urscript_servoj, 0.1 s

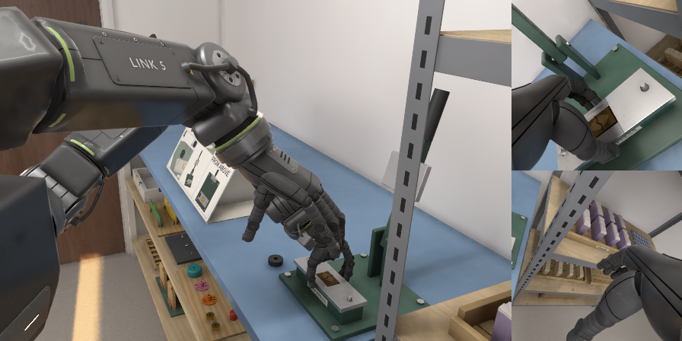R joints 147 4 -114 92 111 -69 79, 468 74 267, 0 0 -100, 100 0 0, 81, tips 13 -10 103, 18 89 104, 3 90 105, -11 90 102, -24 88 86. L joints -40 134 25 114 69 -55 100, 528 317 51, 0 0 -100, -85 -53 0, 53, tips 13 -7 104, 20 -73 105, 5 -72 105, -8 -34 55, -18 -33 50. Torso joints 644. Base. Camera 491 -395 532, -13 92 -36, 99 14 1
servoj([2.5633, 0.0707, -1.9852, 1.5977, 1.9315, -1.1963, 1.3869]) # right
rq_move(0) # right
set_thumb([0.013, -0.010, 0.103]) # right
set_index([0.018, 0.089, 0.104]) # right
set_middle([0.003, 0.090, 0.105]) # right
set_ring([-0.011, 0.090, 0.102]) # right
set_little([-0.024, 0.088, 0.086]) # right
servoj([-0.6951, 2.3356, 0.4297, 1.9982, 1.2034, -0.9626, 1.7412]) # left
rq_move(86) # left
set_thumb([0.013, -0.007, 0.104]) # left
set_index([0.020, -0.073, 0.105]) # left
set_middle([0.005, -0.072, 0.105]) # left
set_ring([-0.008, -0.034, 0.055]) # left
set_little([-0.018, -0.033, 0.050]) # left
set_torso([0.644])
set_base([0.000, 0.000, 0.0000])

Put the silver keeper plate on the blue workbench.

servoj([2.5627, 0.0703, -1.9854, 1.5967, 1.9316, -1.1964, 1.3863]) # right
servoj([-0.6991, 2.3349, 0.4300, 1.9951, 1.2017, -0.9552, 1.7340]) # left
rq_move(97) # left
set_index([0.020, -0.069, 0.105]) # left
set_middle([0.005, -0.069, 0.105]) # left
set_ring([-0.008, -0.034, 0.056]) # left
set_little([-0.017, -0.033, 0.049]) # left
set_base([0.000, 0.000, -0.0004])
